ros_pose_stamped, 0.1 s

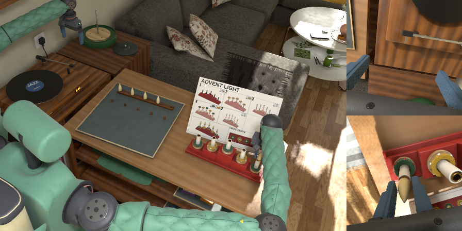R 757 -600 127, 0 0 -100, -2 100 0, 26. L 860 544 291, 0 0 -100, 0 100 0, 110. Camera -398 -708 1361, 66 32 -69, 49 -87 6
right_pose: {position: {x: 0.7571, y: -0.6001, z: 0.1267}, orientation: {x: -0.010, y: 1.000, z: 0.001, w: 0.001}}
right_gripper: {position: 0.0256}
left_pose: {position: {x: 0.8596, y: 0.5437, z: 0.2907}, orientation: {x: 0.000, y: -1.000, z: 0.000, w: 0.001}}
left_gripper: {position: 0.1100}

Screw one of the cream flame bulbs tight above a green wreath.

right_pose: {position: {x: 0.7563, y: -0.6003, z: 0.1272}, orientation: {x: -0.011, y: 1.000, z: 0.002, w: 0.001}}
right_gripper: {position: 0.0087}
left_pose: {position: {x: 0.8595, y: 0.5438, z: 0.2908}, orientation: {x: 0.000, y: -1.000, z: -0.001, w: 0.001}}
